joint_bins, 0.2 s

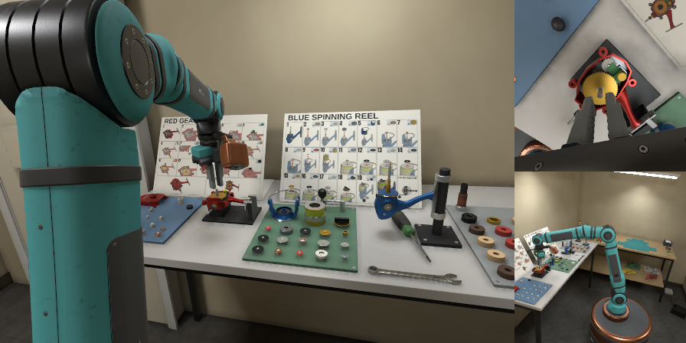R joints -15 13 94 0 73 137, 756 187 101, 0 0 -100, 85 -52 0, 15. Base. Camera -18 -216 430, 89 31 -33, 31 -95 -7

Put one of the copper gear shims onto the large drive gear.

126 126 129 128 129 82 36 128 128 128
